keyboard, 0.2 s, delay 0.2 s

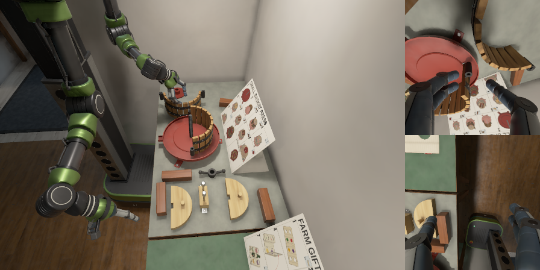R -300 767 224, 7 100 -4, -98 5 -21, 126, tips 0 -75 146, 12 74 147, -12 74 147. L -104 753 865, 39 91 -13, 50 -9 86, 48, tips 0 33 145, 12 -32 146, -12 -32 146. Base. Camera 950, 1 78 63, 100 -1 0

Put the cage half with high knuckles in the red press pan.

L> a7 f7 w7 i1 q4
